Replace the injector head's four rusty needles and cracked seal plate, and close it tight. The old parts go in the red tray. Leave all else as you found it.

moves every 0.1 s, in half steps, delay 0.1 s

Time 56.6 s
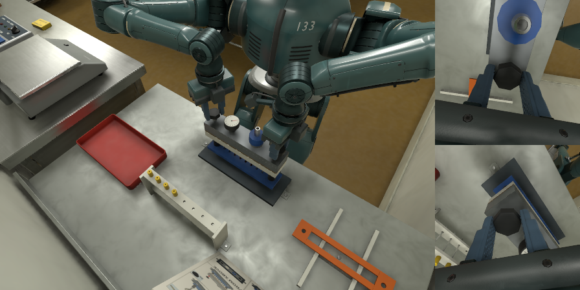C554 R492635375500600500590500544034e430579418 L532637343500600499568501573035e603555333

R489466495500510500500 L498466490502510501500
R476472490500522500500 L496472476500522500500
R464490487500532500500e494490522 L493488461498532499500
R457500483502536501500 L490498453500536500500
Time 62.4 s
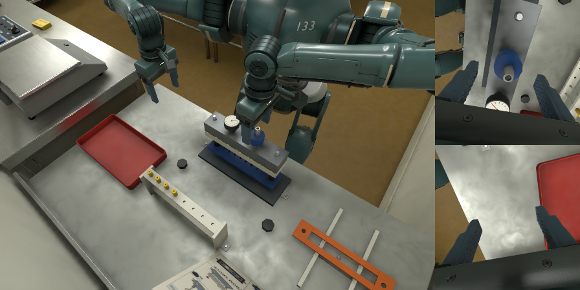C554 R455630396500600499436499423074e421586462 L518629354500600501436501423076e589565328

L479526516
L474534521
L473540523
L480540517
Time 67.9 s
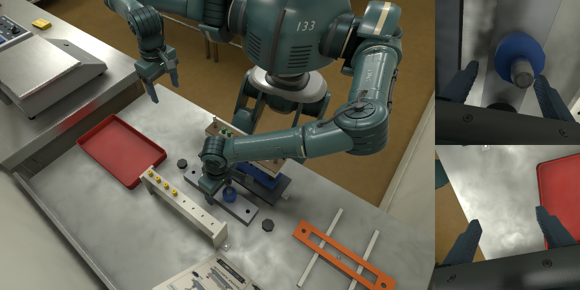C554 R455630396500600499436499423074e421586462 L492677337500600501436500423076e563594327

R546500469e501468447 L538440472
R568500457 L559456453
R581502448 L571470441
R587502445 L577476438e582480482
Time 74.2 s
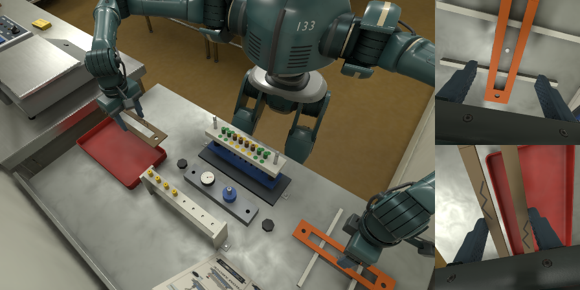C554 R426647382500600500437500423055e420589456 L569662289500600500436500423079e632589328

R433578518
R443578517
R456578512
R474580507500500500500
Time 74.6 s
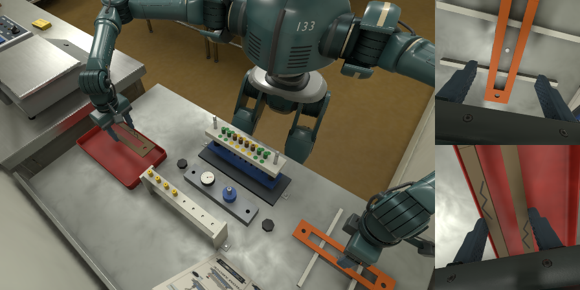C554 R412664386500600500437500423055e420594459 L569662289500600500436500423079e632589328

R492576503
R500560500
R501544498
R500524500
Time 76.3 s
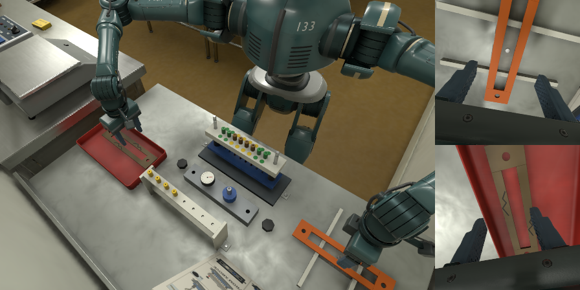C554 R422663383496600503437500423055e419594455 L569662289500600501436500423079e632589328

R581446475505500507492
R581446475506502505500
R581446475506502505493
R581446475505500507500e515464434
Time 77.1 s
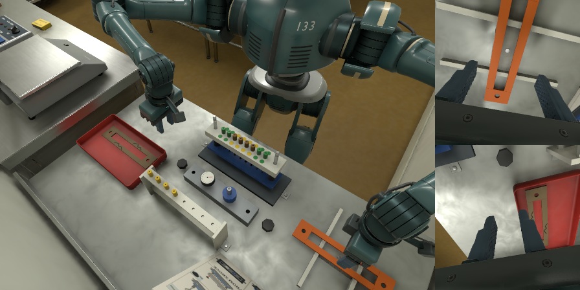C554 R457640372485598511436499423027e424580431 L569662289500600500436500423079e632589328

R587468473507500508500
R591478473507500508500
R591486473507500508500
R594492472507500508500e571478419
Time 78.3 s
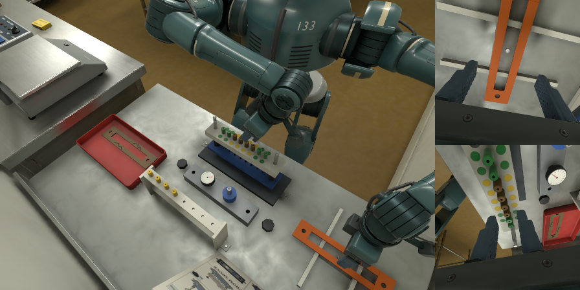C554 R515634355468591527436500423026e472568385 L570662289500600500436500423079e632589328

R507546499
R500530500
R500510500
hold
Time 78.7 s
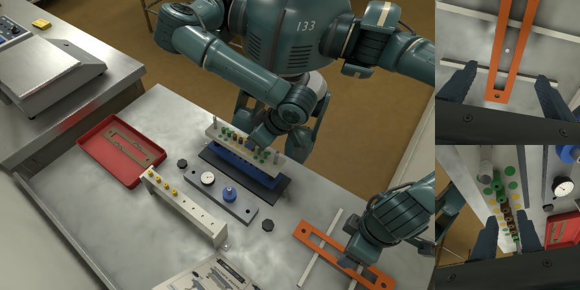C554 R517641354467590527436499423026e476573382 L569662289500600500436500423079e632589328

hold
R500512500
R500524500
R500530500501500498500
R502526501
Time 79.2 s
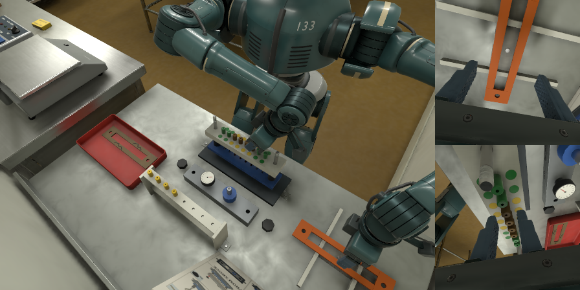C554 R517644354467590527436499423026e476574381 L569662289500600500436500423079e632589328

R502516501
hold
hold
R500500500500500500473
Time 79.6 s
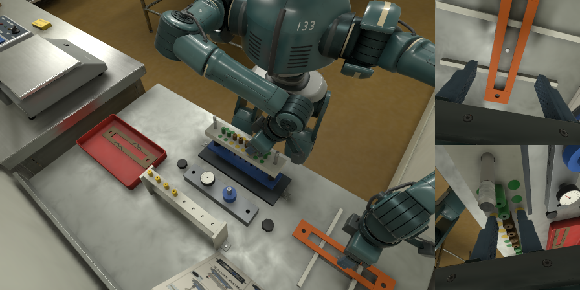C554 R517647354467591527436500423026e476576381 L569662289500600500436500423079e632589328

hold
hold
hold
hold
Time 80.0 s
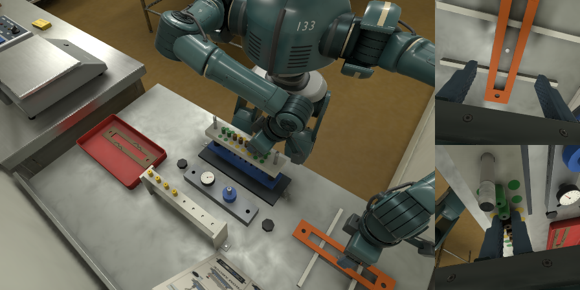C554 R517647354467591527436500423011e476576381 L569662289500600500436500423079e632589328

hold
R498472499
R498440499
R498416499
R498406499e504448520
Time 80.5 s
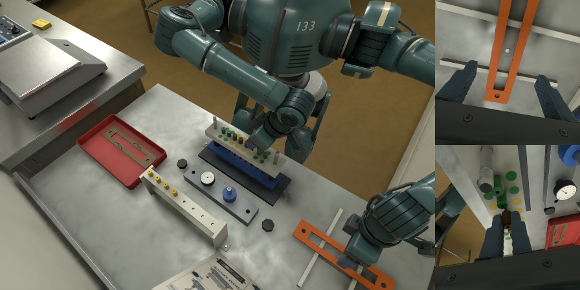C554 R517641354468591527436500423011e476573382 L569662289500600501436500423079e632589328

R498402499e515432528
R497406501498500499500e518424536
R487414509494500495500e495428547
R472426517488502488500e458444553
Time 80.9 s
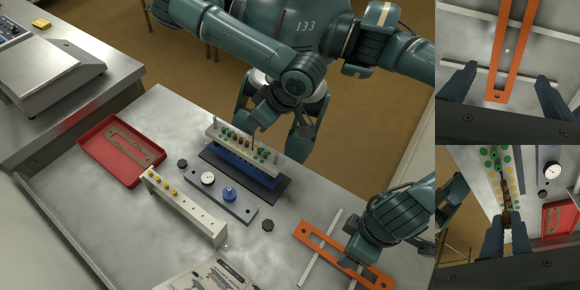C554 R517620354468591526436500423011e478560388 L570662289500600501436500423079e632589328

R452450525483502480500
R436474526479502479500
R422504522481502480500
R414526516483502480500
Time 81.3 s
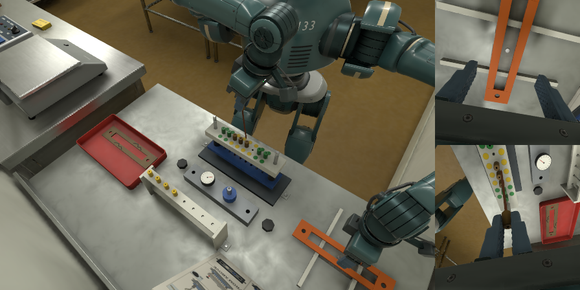C554 R507609359480597515435498424011e462551401 L569662289500600501436500423079e632589328

R409540513485502481500
R407542512484504483500
R407544512484504483500
R408542510484502483500
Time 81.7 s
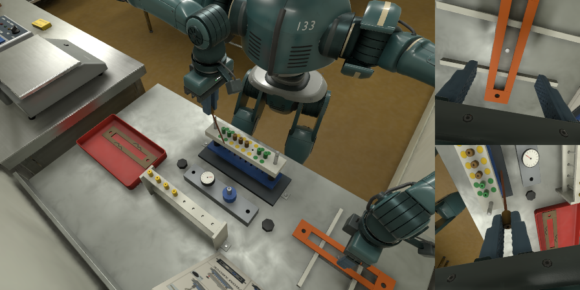C554 R488616362495600502433498426011e440559416 L569662289500600501436500423079e632589328

R408542510486502484500
R408542510486502484500
R407540512484502483500
R407540512484502483500
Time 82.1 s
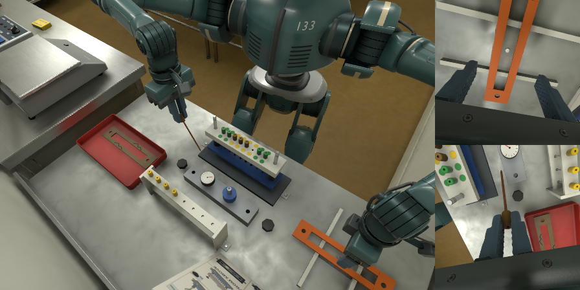C554 R468625365507599490432498427011e426573435 L569662289500600501436500423079e632589328

R408540510483502485500
R408540510483502485500
R408540510484502483500
R406540510484502483500
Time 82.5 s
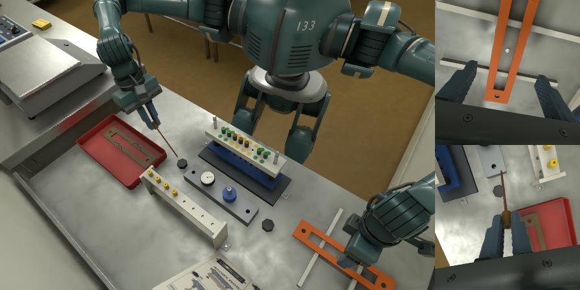C554 R447634367520595478431497428011e420585453 L569662289500600501436500423079e632589328

R406540510486502484500
R408540510486502484500e502522532
R412540510484502483500e502518523
R418542509484502483500
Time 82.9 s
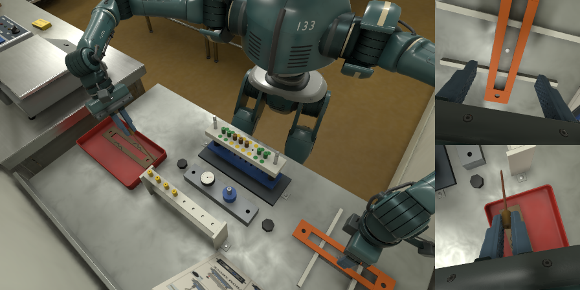C554 R427643370531589467429498429011e420593462 L569662289500600500436500423079e632589328

R429550508484502483500
R444558506484502483500
R457562506483502485500
R467566504483502485500
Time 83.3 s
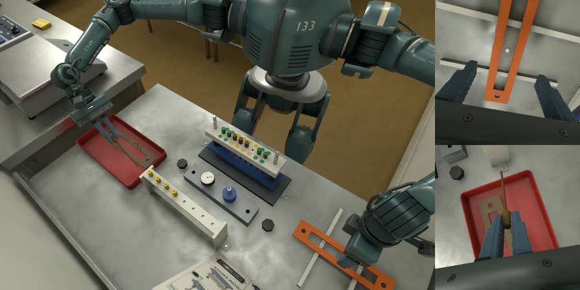C554 R411654371542579456428499430011e420598463 L569662289500600500436500423079e632589328

R477570502486502484500
R482572500486502484500
R485564499486502484500
R488554501488502488500
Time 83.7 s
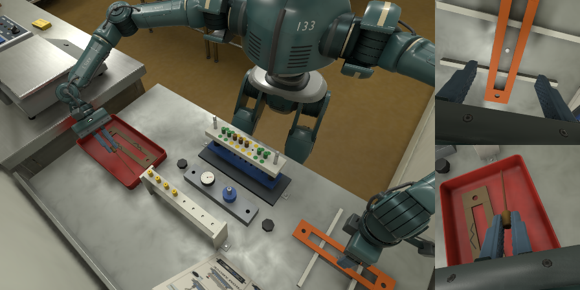C554 R405669372550568446427500432011e420606458 L569662289500600500436500423079e632589328

R493532501
R497510501498500499510
hold
hold
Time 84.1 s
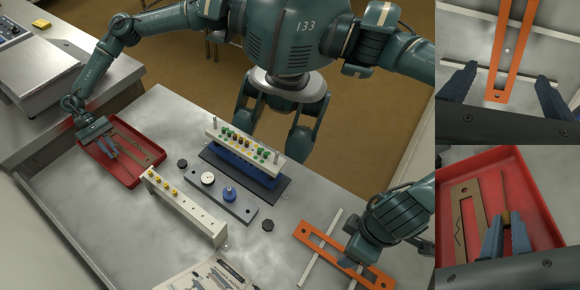C554 R403676372554561442427500432014e420611454 L569662289500600500436500423079e632589328

hold
hold
hold
R500496500
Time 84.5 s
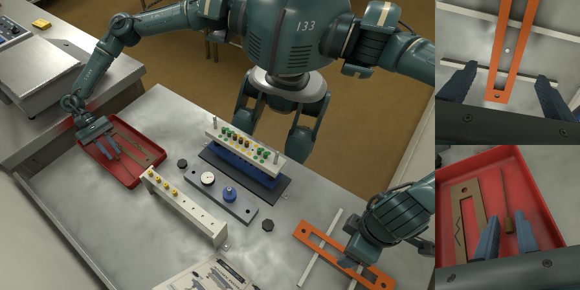C554 R403676372553562442427500432021e420611454 L569662289500600500436500423079e632589328

R499472502506500505500
R499446502512498512500e494458517
R507428495517496520500
R519424485519496520500
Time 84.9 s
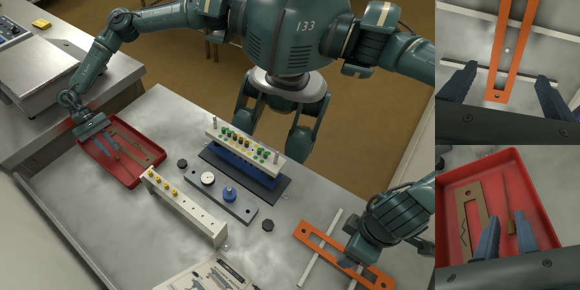C554 R403670372551566445427500432021e420606456 L569662289500600500436500423079e632589328

R537434469519496520500
R555450456518496518503
R569462445516496517500
R576466440516496517500
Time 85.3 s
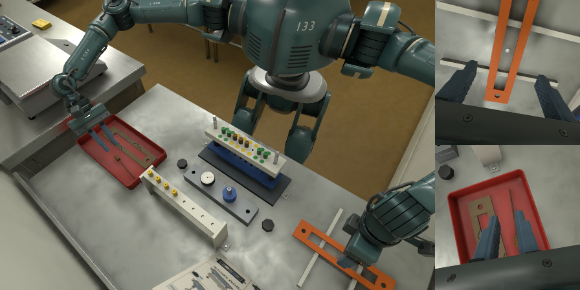C554 R411656366541580457429499429024e419598456 L569662289500600500436500423079e632589328

R576466440516496517500e503462439
R575466439516498517500e508458430
R575466439516498517500e514458422
R576468440516496517503e521458417
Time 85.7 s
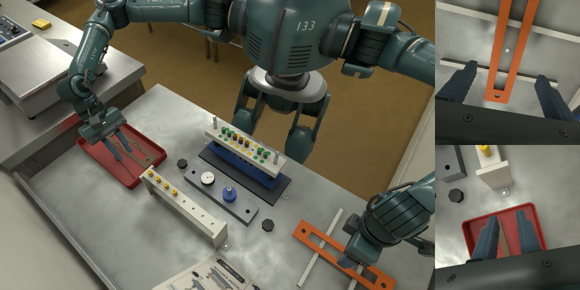C554 R427649353531590468431498428024e420590444 L569662289500600500436500423079e632589328

R576466441514496516500e528460411
R574466440516496517500e539458408
R574470440516498517500e549458404
R575478439518498518500
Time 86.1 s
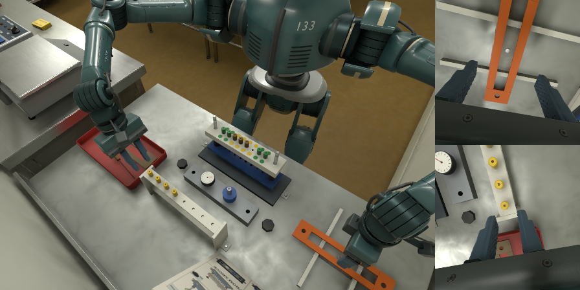C554 R444641340520596481433499426027e426581425 L569662289500600500436500423079e632589328

R574494440519496520500
R569510445520494523500
R553526459516496517500
R533532474511498510500
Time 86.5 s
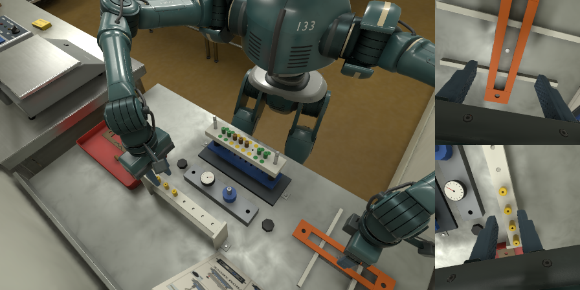C554 R460639327505600495435500424027e442576403 L569662289500600500436500423079e632589328

R512522490505498504500
R504508497
hold
hold
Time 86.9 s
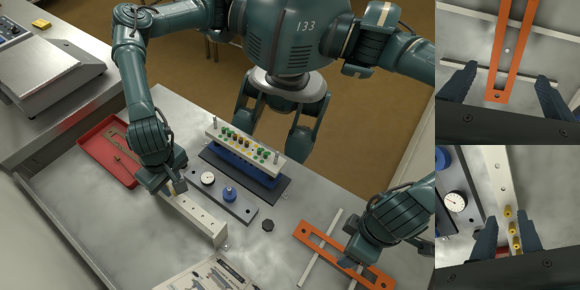C554 R464644324500600500436501423027e448578396 L569662289500600500436500423079e632589328

R500516500
R499534502499500502500
R497542501
R498536499
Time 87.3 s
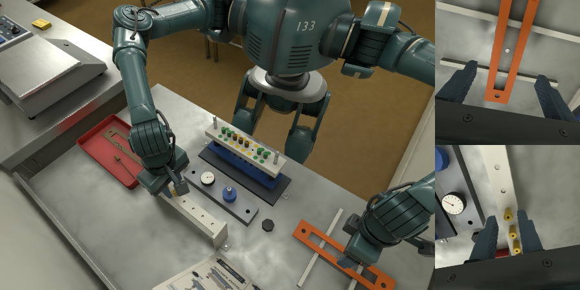C554 R464647324500600500436500423027e447580395 L569662289500600500436500423079e632589328

R500522500
hold
hold
R500500500498500499473
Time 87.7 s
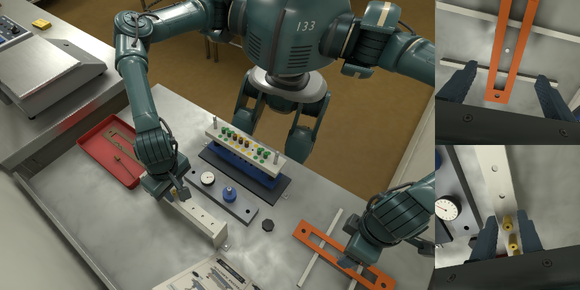C554 R464652324499600500436500423027e447582395 L569662289500600500436500423079e632589328

hold
R500500500500500500500
hold
R500500500
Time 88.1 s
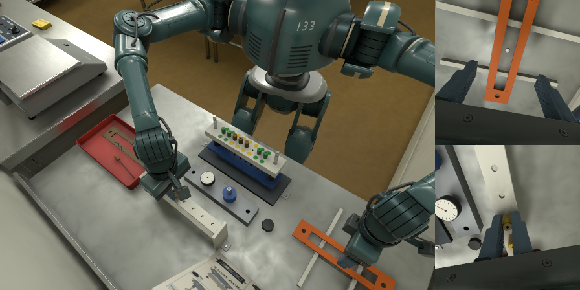C554 R464652324500600499436499423011e447582395 L569662289500600500436500423079e632589328

hold
hold
R500472500
R500442500
R498420499
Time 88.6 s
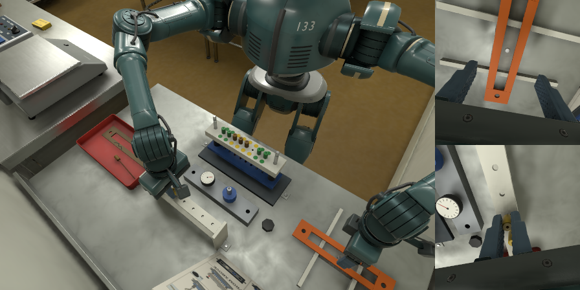C554 R464648324500600499436499423011e447581395 L569662289500600501436500423079e632589328

R498410499
R498404499
R504408502e517456506
R525428512
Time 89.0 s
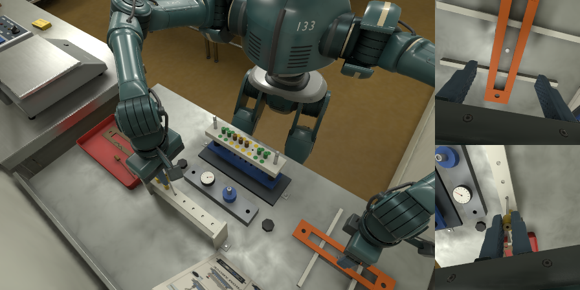C554 R464629324500600499436499423011e448573397 L569662289500600500436500423079e632589328

R549452526
R570470539
R584480548
R591486551
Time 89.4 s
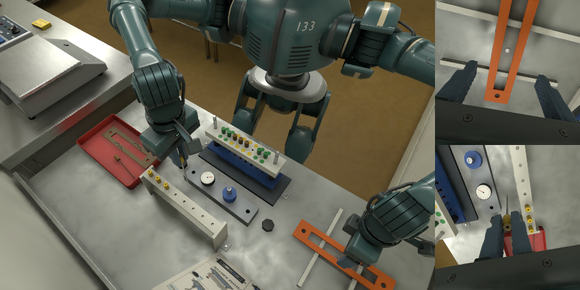C554 R476619330500600499436499423011e450565400 L569662289500600501436500423079e632589328

R591488551
R591486551e518466509
R589486550
R591488551
